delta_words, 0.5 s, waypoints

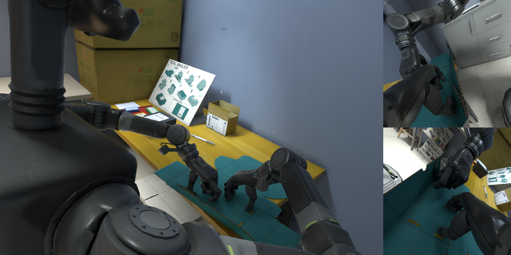R 202 531 587, 1 100 0, -76 1 65, 52, tips 15 13 124, 21 80 126, 4 81 125, -12 81 122, -28 83 109. L 87 529 579, 8 95 -29, -83 23 51, 28, tips 16 -17 106, 16 -77 108, 6 -43 74, -10 -40 66, -21 -39 60. Base. Camera 549, 4 43 90, 100 -10 0

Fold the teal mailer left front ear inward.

R left 1 down 12 near 2 tipnear 1 tipright 1 open 4t500500500i500509500m500499500r500500500l500501500 L right 1 up 8 away 17 tipaway 1 cw 1 tipright 1 close 1t500500499i500500500m500500500r500499500l501501500 B500500500
